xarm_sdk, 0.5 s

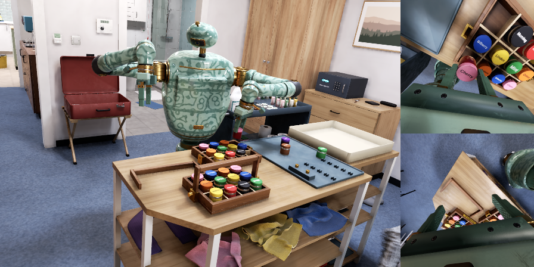R 471 -331 273, 20 1 -98, -93 31 -19, 110. L 377 148 125, -12 -9 -99, 63 -78 -1, 45. Base. Camera 1723 -439 617, -90 26 -35, 24 97 10
right.set_servo_cartesian([471.2, -331.2, 273.2, -169.3, 4.0, -107.5])
right.set_gripper_position(850)
left.set_servo_cartesian([377.0, 147.6, 124.8, -179.7, 8.6, 38.8])
left.set_gripper_position(347)
base.move(0.0, 0.0, 0.0)

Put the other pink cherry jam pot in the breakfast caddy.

right.set_servo_cartesian([471.3, -330.7, 273.3, -169.2, 4.0, -107.5])
left.set_servo_cartesian([374.3, 138.5, 98.6, -180.4, 8.5, 41.3])
left.set_gripper_position(274)
